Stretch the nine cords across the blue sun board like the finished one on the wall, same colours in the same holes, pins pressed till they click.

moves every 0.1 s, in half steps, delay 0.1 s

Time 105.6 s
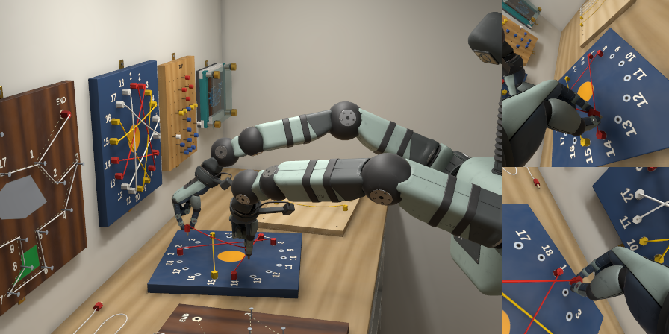C515 R461643630500600499400500491002t512529605i514549606m505538553r492536547e557579636 L498643593499600502518502402003t513472604i513452606m506463553r492464547e561582528

R501508520496504501500 L519508487515504508500
R498520518 L519516489513504508500
R500528512498502500500 L513526492511502507500
R501532506 L507530495
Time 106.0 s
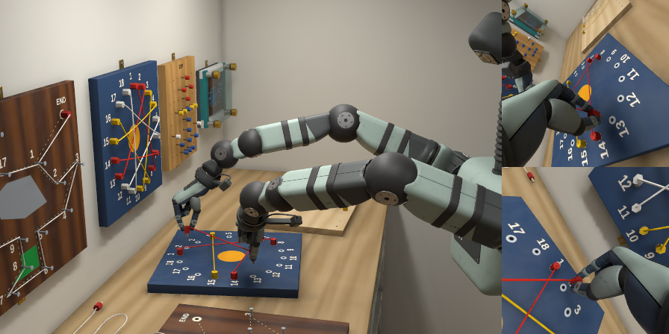C515 R460647634500600497400500493003t512528605i514548606m505538553r492536547e556582638 L500646591494599511515512402003t513472604i513452606m506463553r492464547e561581521

R502530502 L503528496
R504520499 L504520497
R504508499 L504510499
R504502497 L504502497
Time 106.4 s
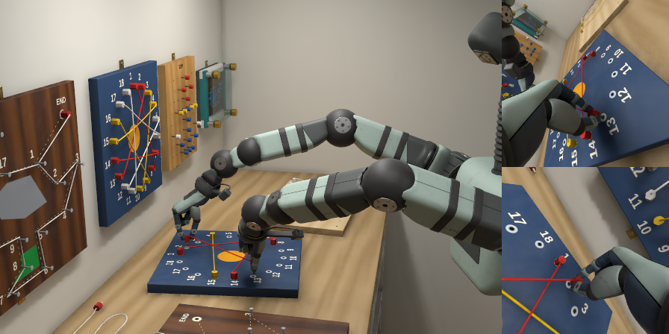C515 R460652634500600497400500493003t512528605i514548606m505538553r492536547e555584639 L500651591494599512515513402003t513472604i513452606m506463553r492464547e560583520

hold
hold
hold
hold
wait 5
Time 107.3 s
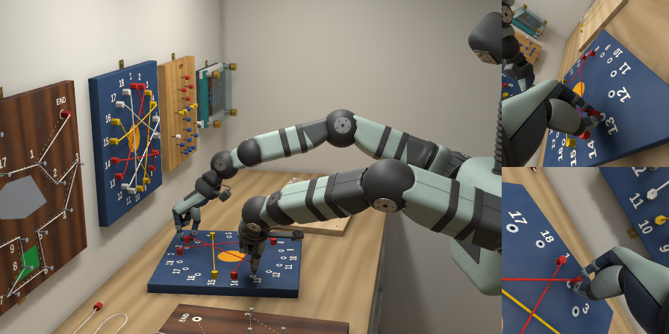C515 R460652634500600497400500493003t512528605i514548606m505538553r492536547e555584639 L501651591494599512515513402003t513472604i513452606m506463553r492464547e560583520

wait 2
R502498500
Rt502518494i502483493 L502500500t501486495i503515494
R502500502 L502502502
R500502502 L500504502
R500506502 L498506502
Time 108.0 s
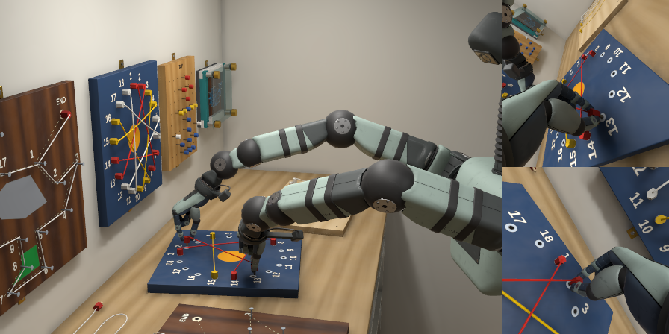C515 R460652635500600497400500493002t512528605i513548606m505538553r492536547e555585639 L500652591494599512515513402002t513472604i515452606m506463553r492464547e560584521

R500508500 L500508500
R502506500 L502508500
R504506497 L504508497
hold
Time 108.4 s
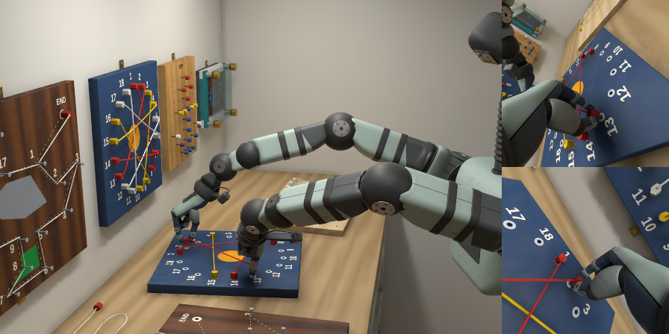C515 R459654635500600497400500493002t512528605i513548606m505538553r492536547e555586639 L500653592493599512515513402002t511471604i515452606m506463553r492464547e560585521

R504506499 L503504496
hold
hold
hold
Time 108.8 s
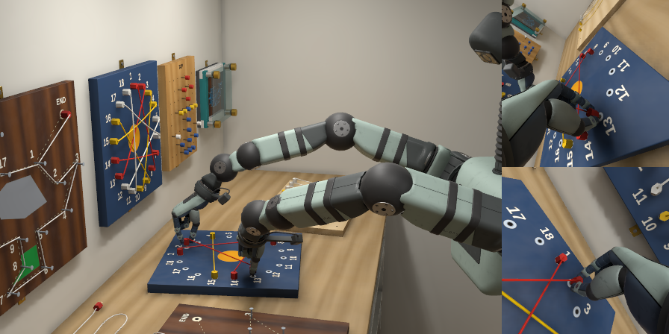C515 R460654635500600497400500493002t512528605i513548606m505538553r492536547e554586639 L500654592493599512515513402002t511471604i515452606m506463553r492464547e559585521

R504504497500502500500t502520492i504481492 L504504497t504485495i502518492
Rt502521492 L503504496i502519492
R504506497500510498500 L503506496500492500500t504484495
R504506497500518498500 L503506496500482500500
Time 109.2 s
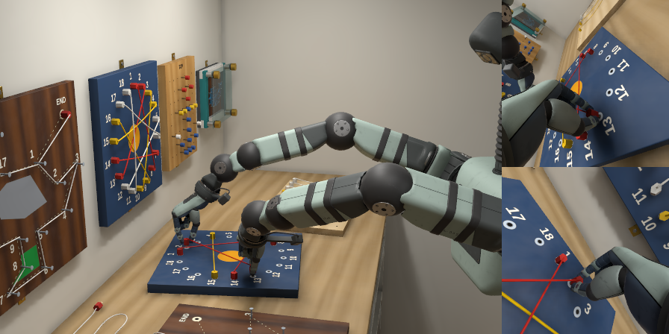C515 R460654635500600497400500497002t512529605i513548606m505538553r492536547e554586639 L500654592493599512517513402002t511471604i513452606m506463553r492464547e560585521

R503506496500524500500 L503506496500474500500
R504506497500528500500 L503506496500472498500
R504506497500522500500 L504506497498480498500
hold
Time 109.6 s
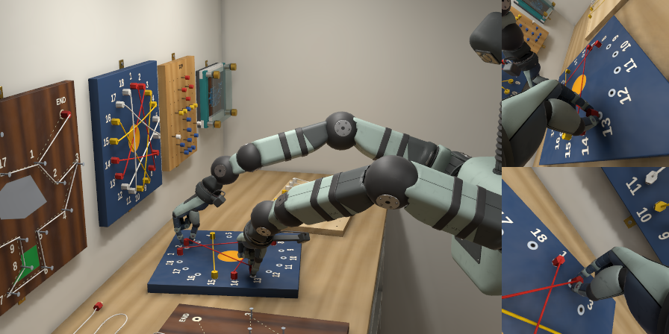C515 R460654635499600497401499513002t512529605i513548606m505538553r492536547e554585636 L500654591491599511533513407002t511471604i513451606m506463553r492464547e561581520

R502506498500494498500 L504508497500504500500
R502506500500482498500 L503508496500516500500
R502508500500472500500 L501508496500528498500
R502508500500464500500 L502508498498536498500
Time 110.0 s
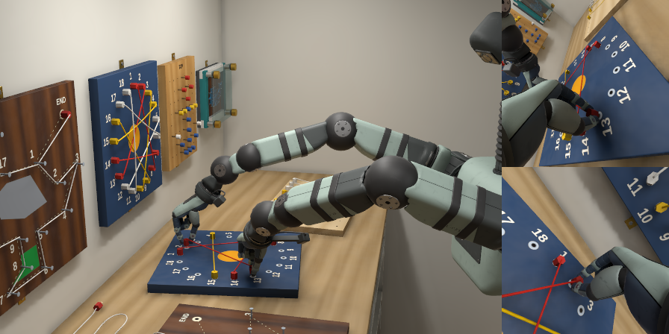C515 R459654634499600497400499503002t512529605i513548606m505538553r492536547e554586637 L500654591492599512524513404002t512471604i513451606m506463553r492464547e560583520

R502508500500462498500 L502508498498538500500
R502506500502462500500 L504508497500538500500
R504506499502468500500 L503508496500532498500
R504508499500478500500 L503508496500522498500
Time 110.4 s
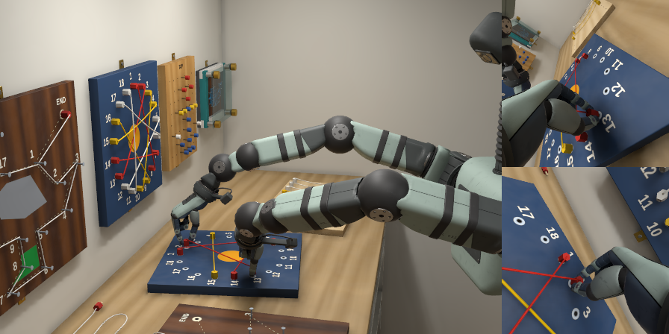C515 R459654635500600498403499478002t512529605i513548606m505538553r492536547e554589641 L500654591495599513498513401002t512471604i513451606m506463553r492464547e558590523

R504508497500494498500 L503508496500504498500
R504508497500510498500 L504508497500490498500
R504508497500524500500 L503508496498476500500
R504508499500532500500 L503508496498468500500
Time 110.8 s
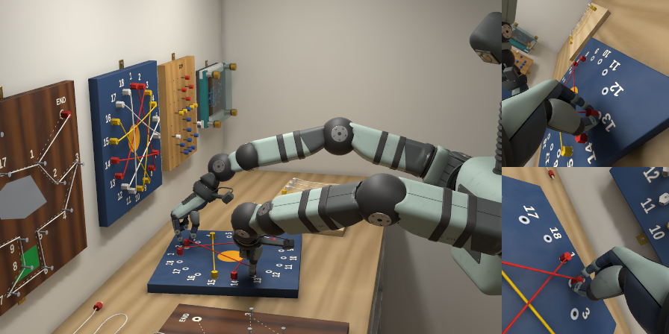C515 R459655634500600497402499482002t511529605i513548606m505538553r492536547e554589640 L500654591494599513503513401001t511471604i513451606m506463553r492464547e558589523

R504508499500524498500 L504508497500476498500
R502508500500512498500 L503508496500488498500
hold
hold
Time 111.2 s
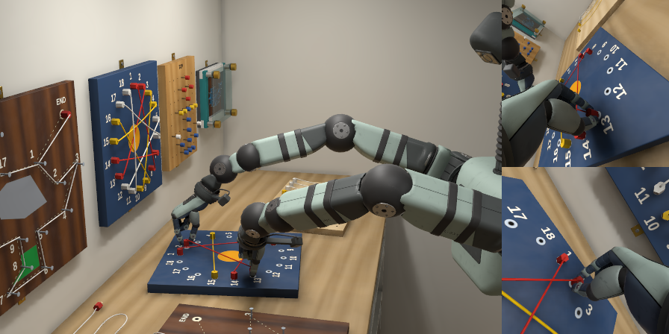C515 R459655635500600497400499493002t511529605i513548606m505538553r492536547e554587639 L500654591493599512514513402001t511471604i513451606m506463553r492464547e559585521

hold
Rt502511497i502490497 Lt502492498i502510497
Rt500501500i500499500 Lt499500500i500501500
Rt500499500i500501500 Lt500501500i500499500
R504506497
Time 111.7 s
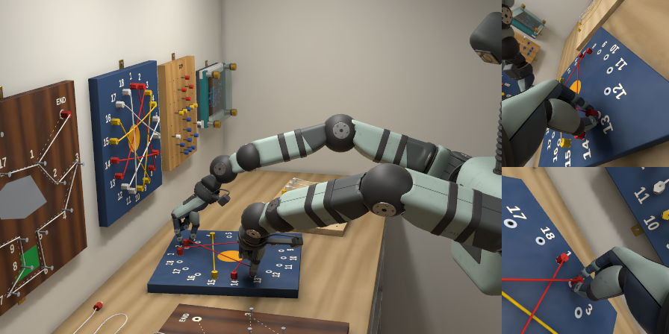C515 R459655635500600497400500493004t511528605i513549606m505538553r492536547e554588639 L500655591493599512514513402003t511471604i513449607m506463553r492464547e559586521

Rt500500499i500501499 Lt501501500i500500499
Rt501500500 Lt500502500
Rt500496499i499505499m500500501 Lt500506500i499496499
Rt501493499i499508499m500501503r500499504 Lt501509500i499494499m500500502r500501504
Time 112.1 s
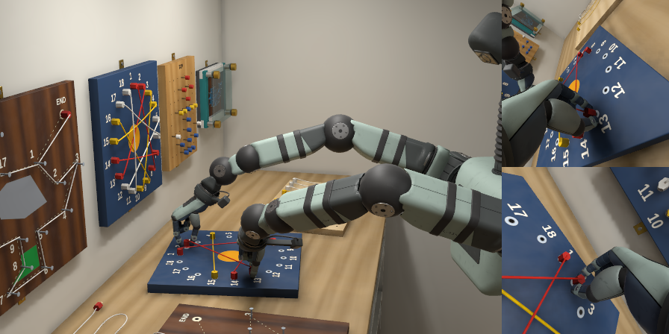C515 R459656635500600497400500493006t511526605i513551606m505538553r492536547e554587639 L500655591494599512514512402004t511472604i513448606m506463553r492464547e559585521

Rt501496500i499506500m500499504r500498505 Lt502510501m500501506r500502505
Rt502499500i500502500m500498506r500498506 Lt502509501i500498500m500501504r500502506
R504496499m500499504r500499504 L502498498t502507501i500501500m499500507r500501504
R502494500m500501503r500500503 L502496498t501506501r500500503
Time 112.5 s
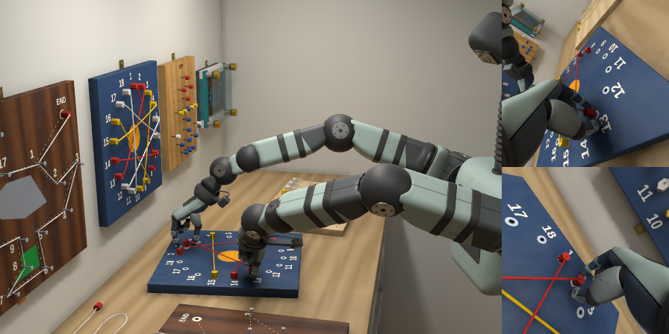C515 R459656635500600497400500493013t512522605i512557605m505537558r492534553e554587639 L500655591494599512514512402013t512478604i512442605m506464557r492466553e559585521

R502488498t500501500m500500502 L504488499t501505501
R504482497i500499500m500500502 L504480499500500500500m500500502
R506476497503502504500t500504500i500497500m500499503r500500501 L502474500498500498500t499496500i500503500r500500501
R508478499503502506500t500505500i500496500 L501476504493500495500t499494500i500505500
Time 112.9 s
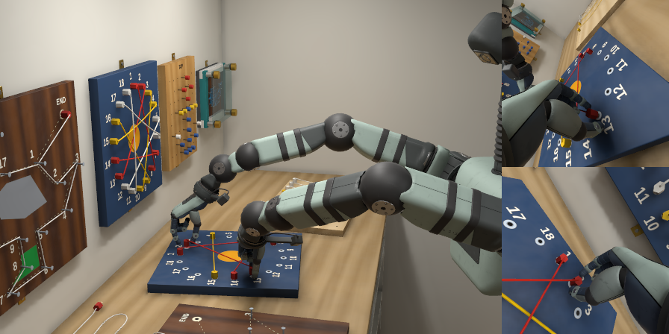C515 R459653635500600497400500493011t512523605i513556605m505537560r492534555e555585639 L500653591494599511514512402017t513483605i512444605m505464562r492466555e560584522

R506484499503500508500t500505500i500495500 L501482506491500493500t499494500
R504492501503500506500t500505500i500495500 L501490506491500493500t500494500i501505500
R504496499503500504500t500505500i501495500 L500496502493500495500t500495500i501505500
R504498497t500505500i501495500 Lt500495500i501505500
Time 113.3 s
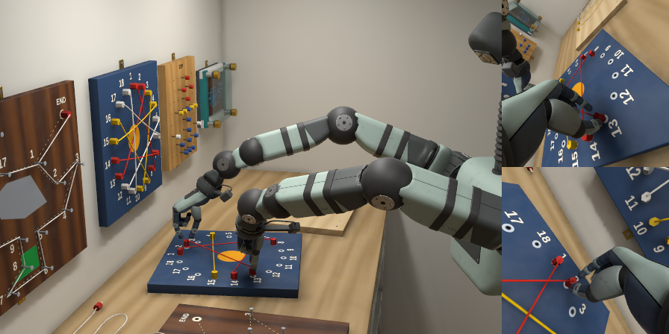C515 R460651635496600499400496494002t513529605i513551605m505536562r492534556e556582639 L500650592499600505515505401007t513476605i513449605m505464562r492466556e560584526

Rt500505500i501495500 L504498497t500495500i500505500
Rt500505500i500495500 Lt500495500i500505500
Rt500505500i500495500 Lt500495500i501505500
Rt500503499i500496499m500500499r500500499 Lt500494500
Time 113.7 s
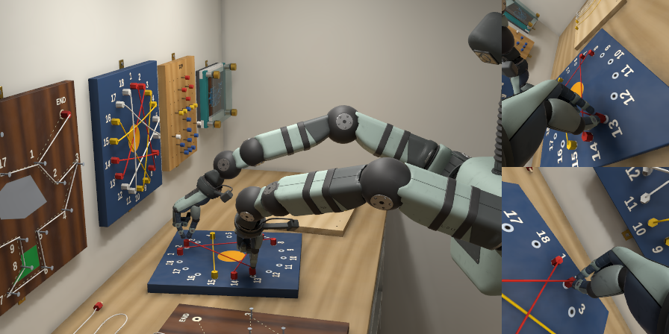C515 R460651635495600499400495494000t513534605i514545606m505536562r492534556e556582639 L500650592499600504515504401000t513470605i514455606m505464562r492466556e560584526

Rt500504499i501495499m500500498r500500498 Lt500494500
Rt500504499 Lt500497499i500503499
R502500498t500506499 L501500496t500496498i500505498m500500499r500500499
R501502496t500505499 L501502496m500500498r500500498
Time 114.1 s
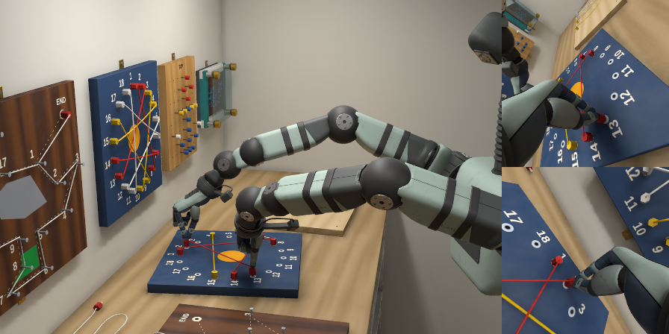C515 R460651635495600499400495494000t512534605i514544606m505537561r492534554e556582639 L500650592499600504515504401000t513467605i514457606m505464562r492466556e560584526

R501504496 L501504496t500496499
R502506498 L503506496m500500498r500500498
R504508499502500500500t501505498i501495498 L504508497
R502510500m500500499r500500499 Li501505499
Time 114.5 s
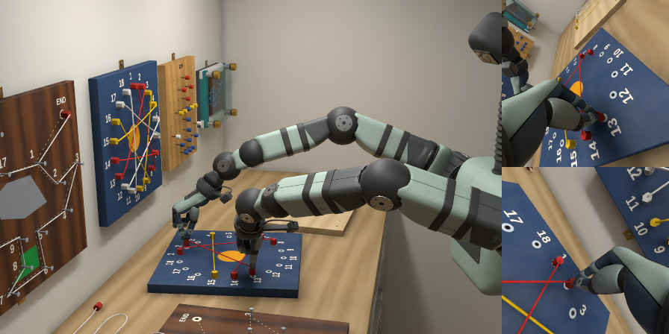C515 R459651635495600499400495494000t512535605i514544606m505536560r492534554e556583639 L500651592499600505515505401000t512466605i514457605m505464560r492466553e560585526

R502512500 L504508497
R500514502m500500499 L504512497
R500518502500498500500t500505499i500495499 L504516497
R500524502500494500500 L502522498500506498500
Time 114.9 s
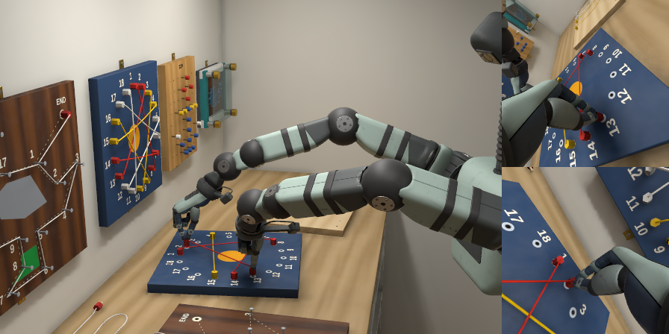C515 R460651635495600500400495494000t513535605i514544606m505537560r492534553e555584639 L501651592498600505515505401000t512466604i514457605m505464559r492466553e560585526

R500530502500486498500 L500526498500514498500
R498534502502476498500 L498528498500524498500
R498536502502468498500 L498532500498532498500
R498536502501464496500 L498532500498536498500
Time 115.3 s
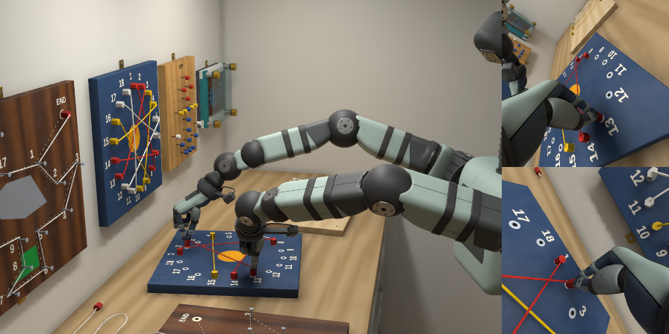C515 R460652634494600500402494481000t512535605i514544606m505537559r492534553e555587641 L501651591498600506502506400000t512465604i514457605m505464559r492466553e558591528

R499536504499462496500 L498524500498538498500
R499534504499466496500 L498524500497534496500
R501528504500476498500 L500524500498524498500
R502528502502486498500 L500524498498514498500
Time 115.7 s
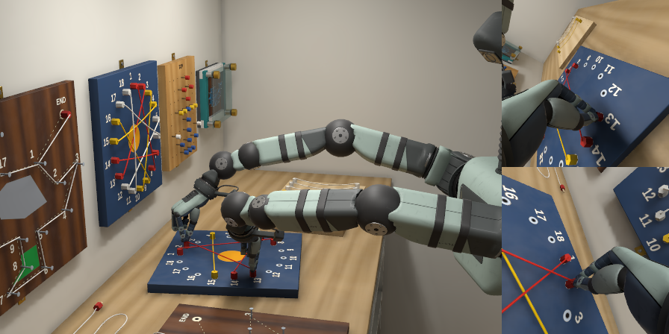C515 R459653635495600498409494458000t513537605i514545606m505537559r492534553e553594643 L501652592500600506478505403000t513467605i514458605m505464559r492466553e557602534

R502528502
hold
R500528502500498498500
hold
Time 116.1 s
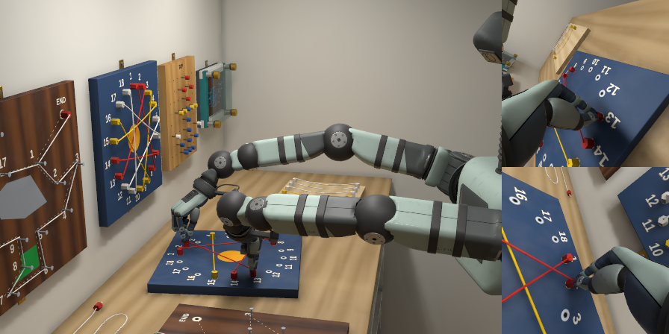C515 R459653634494600498411494454000t513537605i514545606m505537559r492534553e553595644 L501652592500600505474505404000t513466605i514458605m505464559r492466553e557604536

hold
hold
hold
hold
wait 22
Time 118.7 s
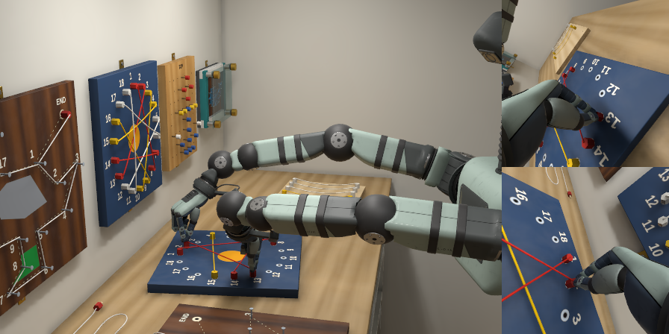C515 R459653635494600498412494454000t513537605i514545606m505537559r492534553e553595644 L501652592500600505474505404000t513466605i514458605m505464559r492466553e557604536

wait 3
R500522502501500496500 L500520498
R500514502 L500512498498502498500
R500498502503500494500 L502500498496500499500
R504482499503500494500 L502484498494498501500
R510468497503502496500t500499499i500498499 L498472488494494501500t501501500i499500500
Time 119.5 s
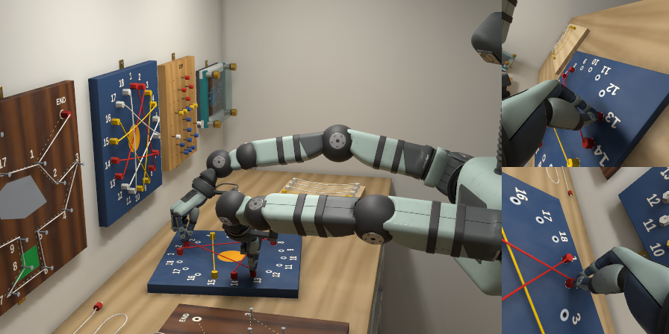C515 R459653635498600499411498454000t513536605i514545606m505537559r492534553e553594642 L500652591501600504474504404000t512466605i514458605m505464559r492466553e558602536

R519458491502504498500t500491500i499507500m500500502r500500502 L499464476496488503500t501508500i499491501m500500502r500500502
R528468486502506500500t500486500i499513500m500500503r500500503 L495474460498480502500t500512500i498485500m500500503r500500503
R536484481502508500500t500487500i499513500 L487486447498472500500t500511500i499486500
R540498479500512500500 L478498440498466500500
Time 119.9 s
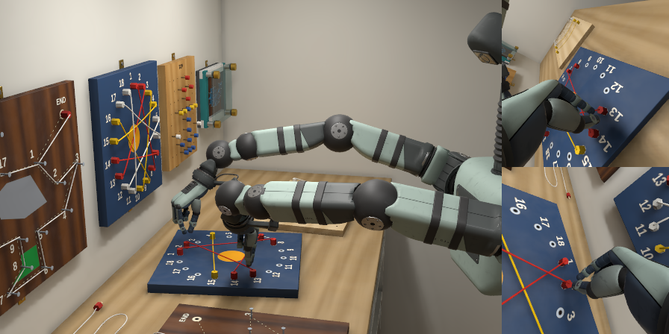C515 R462646633499600500410499457005t512527605i513552606m505536562r492534555e557583643 L498646586500600501485501401006t513475605i513449607m505464562r492466555e558592528

R543502476500512500500 L474500437500464500500
R547500474500512500500 L474500439500462500500
R548498467500512500500 L472500441500460500500
R550498465500512500500e522466499 L470500443500462500500
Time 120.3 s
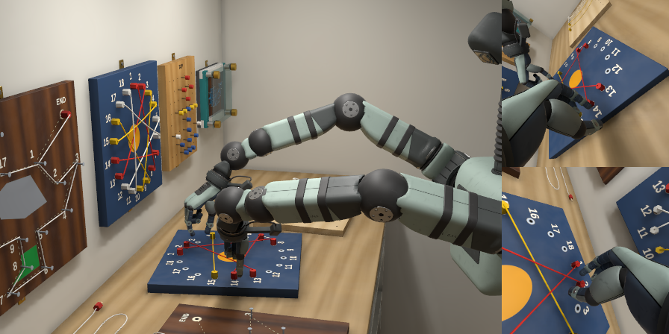C515 R471646628499600500407499465014t512521605i513558606m505537562r492534556e563571643 L492646573500600500512500401014t513479605i513442606m505463562r492466556e559586519

R550500463500512498500 L471500445500462500500
R549500459500510498500 L469500450500462500500
R549500457500510500500 L470498454500460500500
R547500456500512500500 L470500456500460500500
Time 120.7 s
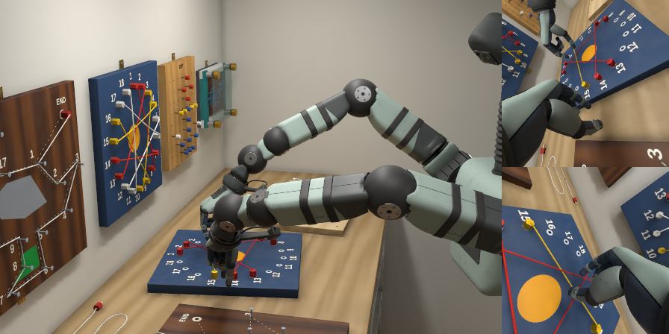C515 R481646620500600500404500472014t512521605i513558606m505537562r492534556e568564642 L485647562500600500539500408014t513479605i513442606m505464562r492466556e560584514

R546500452500512500500 L472500459500462500500
R546500448500512500500 L471500461500462500500
R545500446502512500500 L471500465500462502500
R545500444502512500500 L474498467500462502500
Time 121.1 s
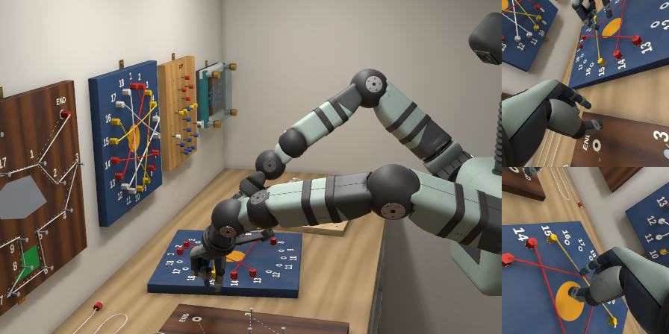C515 R490646610500600500402500481014t512521605i513558606m505537562r492534556e572559636 L478647554500600501563500423014t513479605i513442606m505464562r492466556e560583513

R545500442500512500500 L476498471500462500500
R542500438500512500500 L476498473500460500500
R540500436500512500500 L479502477500460500500
R538500435500512500500 L479500477500462500500e493514511
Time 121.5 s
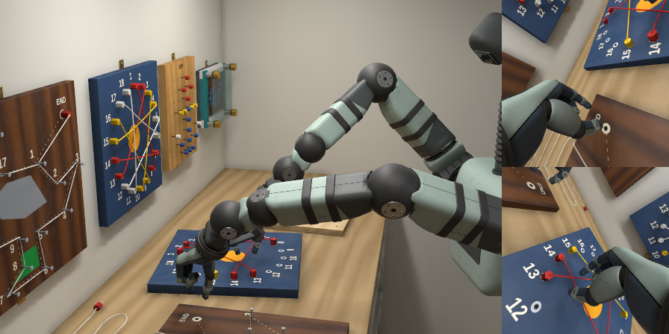C515 R498647599500600500401500489014t512521605i513558606m505537562r492534556e574556629 L473646549500600501581501441014t513479605i513442606m505464562r492466556e560583513

R536500433500512500500 L481500478498462500500e492516517
R533500431500510500500 L484500482498462500500
R531500431500510500500 L488500483500462500500
R528500434500512500500 L490498485500464500500
